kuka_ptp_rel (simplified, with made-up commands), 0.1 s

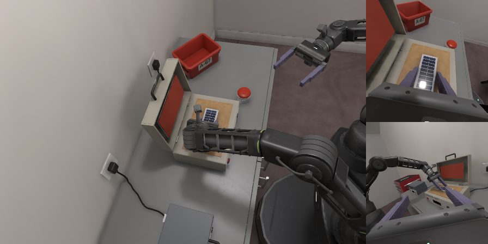R joints -43 -48 -81 125 21 65 75, 370 -302 1082, 53 84 -12, 84 -54 -8, 110. L joints -38 61 -44 69 64 67 77, 627 -96 944, 4 -64 -77, -100 -6 0, 55. Torso joints 540. Camera 454 381 1865, 26 -42 -87, -94 -33 -12

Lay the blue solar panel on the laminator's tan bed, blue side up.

L: PTP_REL {A1 0.13, A2 0.22, A3 0.20, A4 0.07, A5 0.10, A6 -0.28, A7 -0.23}
L: GRIP(45.8)
